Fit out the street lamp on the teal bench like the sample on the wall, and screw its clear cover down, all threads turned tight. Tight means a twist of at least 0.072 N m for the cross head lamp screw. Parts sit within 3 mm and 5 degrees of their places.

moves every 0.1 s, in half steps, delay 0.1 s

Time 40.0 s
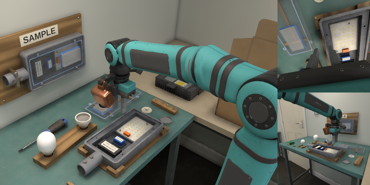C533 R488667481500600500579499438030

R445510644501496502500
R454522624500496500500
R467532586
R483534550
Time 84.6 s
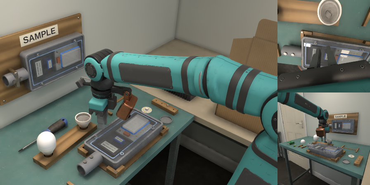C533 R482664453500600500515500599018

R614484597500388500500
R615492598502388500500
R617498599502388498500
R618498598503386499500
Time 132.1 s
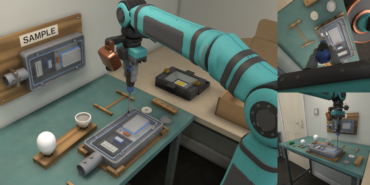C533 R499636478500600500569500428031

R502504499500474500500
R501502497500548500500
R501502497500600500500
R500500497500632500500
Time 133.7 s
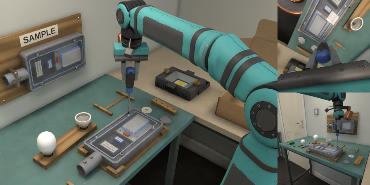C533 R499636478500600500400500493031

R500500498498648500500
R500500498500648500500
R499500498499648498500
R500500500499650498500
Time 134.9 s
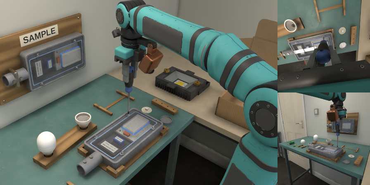C533 R499636479500600500566500575031

R500492497500408500500
R500494497500374500500
R501496497500358500500
R501496497500354500500
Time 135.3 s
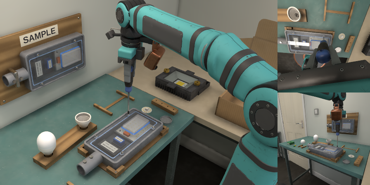C533 R499636478500600500525500597031

R500496498500352500500
R500498498502352500500
R501498498502350501500
R502498496502350501500
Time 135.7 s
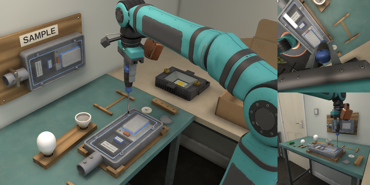C533 R499636478500600500439500579031

R502496497500350500500
R503496497500350500500
R502498499500352500500
R501498498500352500500
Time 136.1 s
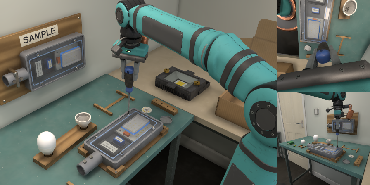C533 R499635478500600500400500509031

R502498498500352500500
R502496498500350500500
R503496499499350502500
R503498499499350502500
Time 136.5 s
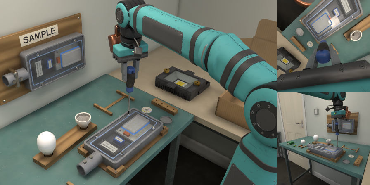C533 R499635478500600500425500434031

R503498500499350502500
R502498499500352500500
R502498499500352500500
R502498500500352500500
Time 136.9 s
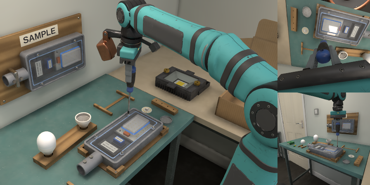C533 R499635478500600500486500401031

R502498500500350500500
R500500500500350500500
R501502498500350500500
R501504498500372500500
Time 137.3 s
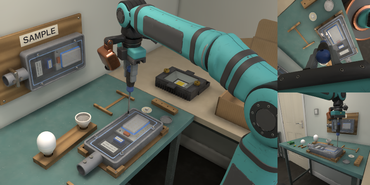C533 R499636478500600500570500429031

R501504499500414500500
hold
hold
hold
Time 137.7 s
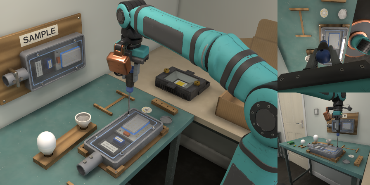C533 R499636478500600500591500459031

hold
hold
R501500497500524500500
R501500497500550500500
R501500497500588500500
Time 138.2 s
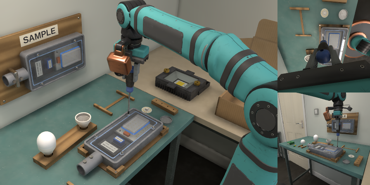C533 R499636478500600500589500455031

R501500497500618500500
R500500497500638500500
R500500497500646500500
R501500498500648500500
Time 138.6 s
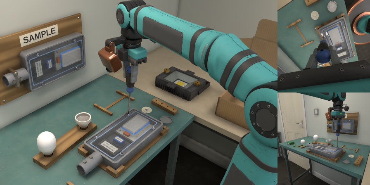C533 R499636478500600500556500417031

R502500496500650500500
R501500496500650500500
R500500496500650500500
R502500498500650500500
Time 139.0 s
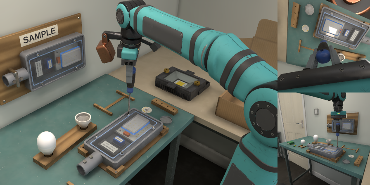C533 R499636478500600500469500405031

R501500497500650500500
R500500497500650500500
R500500497500650500500
R499500497500650500500
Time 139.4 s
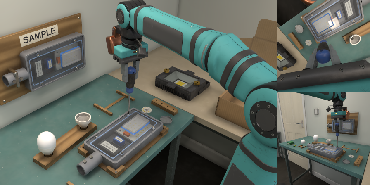C533 R499636478500600500409500458031

R499500497498650499500
R500500498498650500500
R500500500498648500500
R500500500500648500500
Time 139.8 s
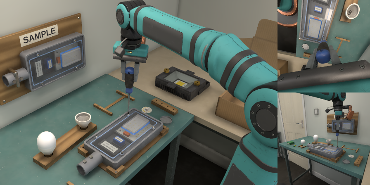C533 R499636478500600500407500537031

R499500498499648498500
R499500498499650498500
R501500498500650500500
R501500498500650500500
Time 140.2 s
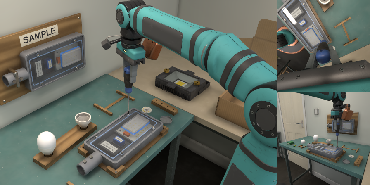C533 R499636478500600500454500589031

R502500499500650500500
R502500500498650500500
R502500500498644500500
R502498499498594501500
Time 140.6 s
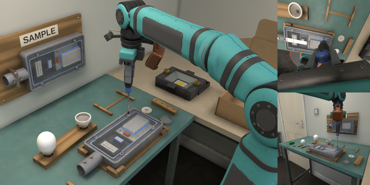C533 R499636478500600500533500594031

R501494497500526500500
R500492497500450500500
R500492497500398500500
R500494497500366500500
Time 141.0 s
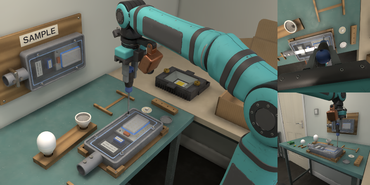C533 R499636478500600500560500580031

R501496497500354500500
R501496498500350500500
R500496498500350500500
R500496498502348500500
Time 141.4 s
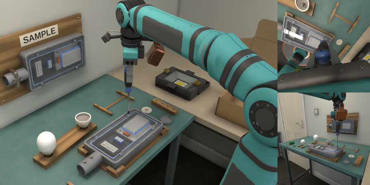C533 R499636478500600499489501599031

R501498498502348501500
R502498497502348501500
R503498497500348500500
R503498498500348500500
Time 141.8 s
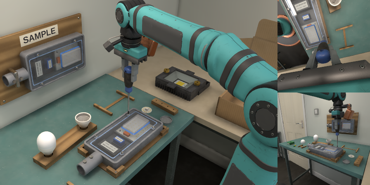C533 R499636478500600500414500551031

R502498499500348500500
R502498498500348500500
R502496498500348500500
R502500498500348500500
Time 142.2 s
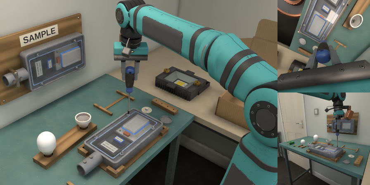C533 R499636478500600500404500470031

R503504499499350502500
R501506498499392502500
R501504499499460501500
R501500497500534500500
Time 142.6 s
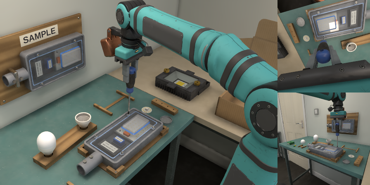C533 R499636478500600500448500415031

R501500497500592500500
R501500497500626500500
R500500497500642500500
R500500497500646500500
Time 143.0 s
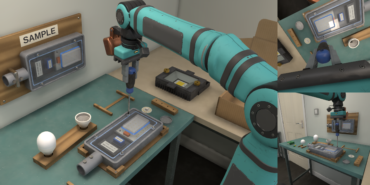C533 R499636478500600500422500438031

R499500497500648500500
R501500498500650500500
R500500500498650500500
R500500500498648500500
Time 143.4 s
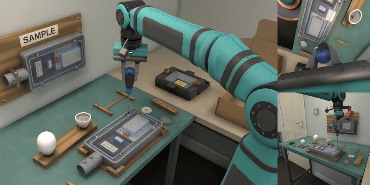C533 R499636478500600500403500523031

R500500500498648501500
R499500498500648500500
R499500499500650500500
R500500500500650500500
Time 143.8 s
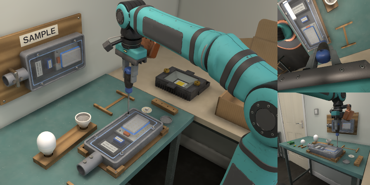C533 R499636478500600500450500586031

R500500500499630502500
R500500498500588502500
hold
hold
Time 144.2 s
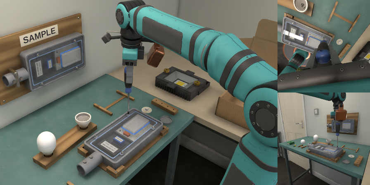C533 R499636478500600500511500599031

hold
hold
hold
R500498500500490500500
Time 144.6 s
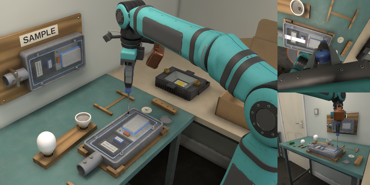C533 R499636478500600500515500599031

R500494498500480500500
R502484498500476500500
R504474496500476502500
R508464493500462502500
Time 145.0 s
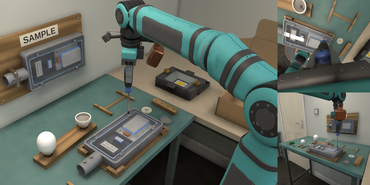C533 R499636478500600500506500600031

R514464489500442500500
R518472486500412500500
R524484482500390500500
R527490479500376500500
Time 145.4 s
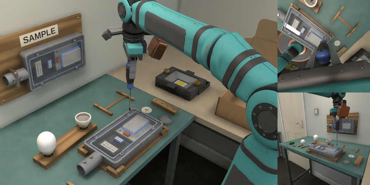C533 R501631477500600500473500596031

R528494476500370500500
R528496477500368500500
R528498477500366500500
R528498477501366502500
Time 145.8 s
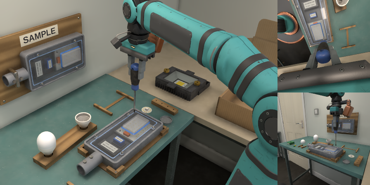C533 R505630473500600499412501548031

R529498478501366502500
R528498476500366500500
R529498478500366500500
R529496477500366500500
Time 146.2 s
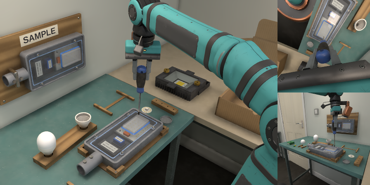C533 R510630470500600500403500477031

R528496476500366500500
R528498477500366500500
R527498478500366500500
R528498477500366500500
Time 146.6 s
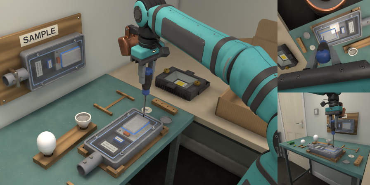C533 R513630467500600500436500423031

R528498478500366500500
R529498476500366500500
R529498476500366500500
R527498476500370500500
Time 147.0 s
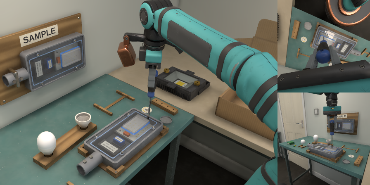C533 R518630463500600500513500401031

R525498479498378500500
R520496483498400499500
R515496488500428500500
R510496493500456500500
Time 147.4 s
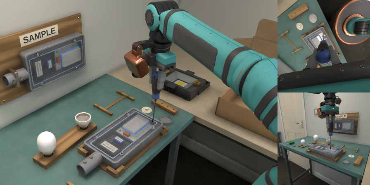C533 R522630461500600500565500424031

hold
R503498497
hold
hold
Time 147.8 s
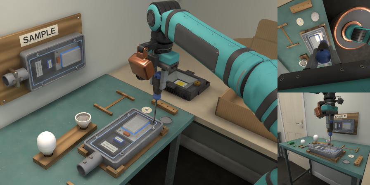C533 R522630460500600500572500431031

hold
R500498497500544500500
R502500496500582500500
R501508496500580500500
R502518497502552501500
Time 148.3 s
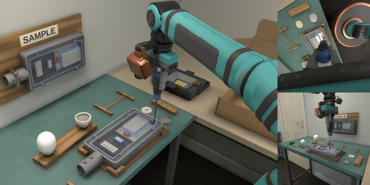C533 R522630460500600500559500420031

R501524498
R501524498
R501520498
R501514498500504500500
